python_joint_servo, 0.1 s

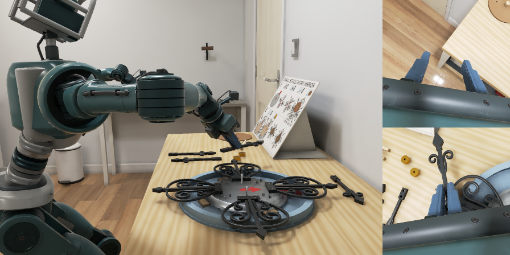R joints 105 75 -109 125 -122 58 57, 488 -301 892, 64 5 -77, 7 -100 0, 7. L joints 96 82 -88 126 -111 66 44, 473 324 946, 64 -6 -77, -9 -100 0, 59. Torso joints 288. Base. Camera -101 -1068 1148, 48 85 -20, 87 -50 -3
right.servo_j([1.837, 1.316, -1.907, 2.189, -2.130, 1.015, 0.986])
right.gripper.move(0.007)
left.servo_j([1.678, 1.423, -1.531, 2.203, -1.940, 1.149, 0.769])
left.gripper.move(0.059)
torso.move(0.288)
base.move(0.000, 0.000, 0.000)

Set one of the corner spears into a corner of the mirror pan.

right.servo_j([1.835, 1.450, -1.892, 2.109, -1.992, 0.919, 0.673])
right.gripper.move(0.000)
left.servo_j([1.678, 1.422, -1.532, 2.202, -1.941, 1.150, 0.770])
